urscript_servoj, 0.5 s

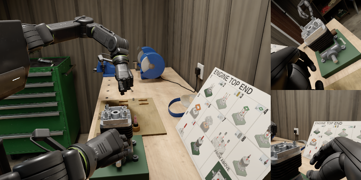R joints 36 55 -47 106 119 -35 -15, 481 -98 175, -18 76 -63, 79 49 36, 11, tips 13 27 105, 18 51 105, 3 51 105, -10 52 102, -23 53 92. L joints 113 72 -123 120 109 -43 -31, 433 220 176, 0 0 -100, -40 91 0, 12, tips 14 -22 91, 15 -57 92, 5 -36 62, -9 -34 55, -18 -33 50. Torso joints 811. Base. Camera 625 -479 462, -18 92 -35, 98 18 -4
servoj([0.6231, 0.9587, -0.8257, 1.8527, 2.0727, -0.6146, -0.2625]) # right
rq_move(221) # right
set_thumb([0.013, 0.027, 0.105]) # right
set_index([0.018, 0.051, 0.105]) # right
set_middle([0.003, 0.051, 0.105]) # right
set_ring([-0.010, 0.052, 0.102]) # right
set_little([-0.023, 0.053, 0.092]) # right
servoj([1.9638, 1.2646, -2.1504, 2.0901, 1.8950, -0.7460, -0.5348]) # left
rq_move(218) # left
set_thumb([0.014, -0.022, 0.091]) # left
set_index([0.015, -0.057, 0.092]) # left
set_middle([0.005, -0.036, 0.062]) # left
set_ring([-0.009, -0.034, 0.055]) # left
set_little([-0.018, -0.033, 0.050]) # left
set_torso([0.811])
set_base([0.000, 0.000, 0.0000])

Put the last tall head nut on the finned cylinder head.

servoj([0.6240, 0.9579, -0.8263, 1.8514, 2.0722, -0.6152, -0.2624]) # right
set_index([0.018, 0.051, 0.106]) # right
set_ring([-0.010, 0.051, 0.102]) # right
set_little([-0.023, 0.054, 0.092]) # right
servoj([1.8110, 1.4654, -2.1099, 1.8075, 2.1274, -0.9064, -1.1316]) # left
set_base([0.000, 0.000, -0.0001])
